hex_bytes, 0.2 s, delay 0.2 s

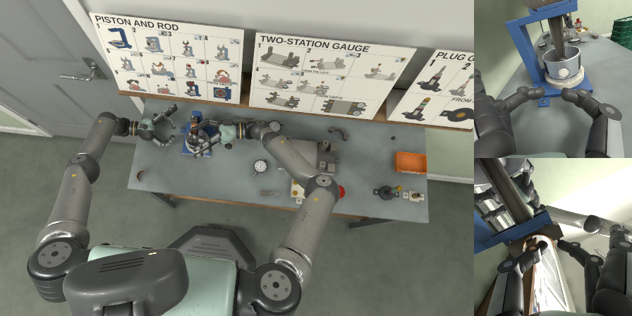R -146 1113 409, -100 0 -4, 4 -32 -95, 14, tips 0 -17 144, 23 89 140, 0 14 145, -23 93 137. L -251 1249 460, 98 18 -4, -9 29 -95, 22, tips 0 21 129, 23 -103 129, 0 -19 131, -23 -99 132. Base. Camera 1307, 0 96 27, 100 0 0

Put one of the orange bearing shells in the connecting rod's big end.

800800800800800800C2380080080080082B7E48007AB80F800800800800800800800800800D33800800800800800800800800800800800800800800800
